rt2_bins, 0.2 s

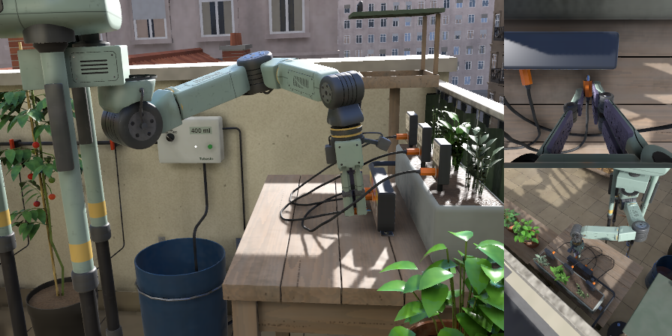R 684 -217 49, 11 -3 -99, -31 -95 0, 13. Base. Camera 315 -1188 401, 15 96 -25, 99 -17 -4

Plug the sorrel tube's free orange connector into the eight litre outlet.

0 135 126 128 128 129 128 254 128 128 128
